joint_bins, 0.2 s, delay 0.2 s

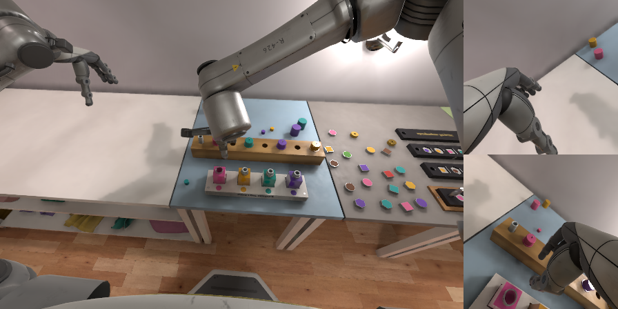R joints 113 29 -100 111 -113 68 -70, 506 57 112, -1 -1 -100, 100 6 -1, 21, tips 14 25 134, 16 77 136, 7 47 77, -11 44 71. L joints 35 78 -14 118 68 -83 41, 609 441 234, 0 0 -100, -100 0 0, 104, tips 9 10 133, 25 -112 135, 6 -113 135, -11 -113 131. Torso joints 624. Base. Camera 132 8 538, 64 5 -77, 7 -100 0

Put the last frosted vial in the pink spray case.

124 114 130 97 133 123 109 51 128 128 128 128 128 128 128 128 128 128 128 128 128 128 128 128 128 128 128 255 128 128 128 128 128 128 128 128 128 128 128 128 128 128 128 128
